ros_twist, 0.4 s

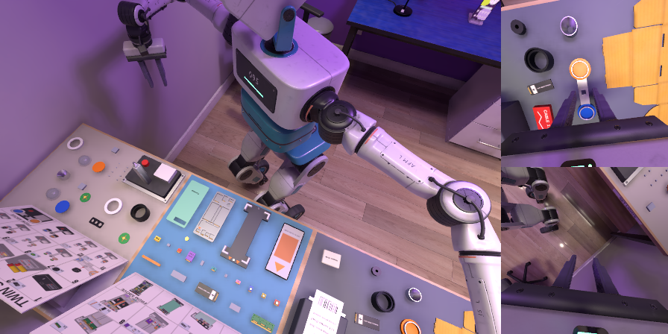R 348 -364 147, 0 0 -100, 93 -38 0, 41. L 165 796 39, 0 0 -100, -51 86 0, 40. Base. Camera 474 463 826, -28 -41 -87, -84 55 2

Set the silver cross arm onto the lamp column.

right_twist: {linear: {x: 0.000, y: 0.000, z: 0.000}, angular: {x: 0.00, y: 0.00, z: 0.00}}
right_gripper: {position: 0.041}
left_twist: {linear: {x: 0.003, y: 0.000, z: -0.009}, angular: {x: 0.00, y: 0.00, z: 0.00}}
left_gripper: {position: 0.040}
cmd_vel: {linear: {x: 0.000, y: 0.000}, angular: {z: 0.000}}
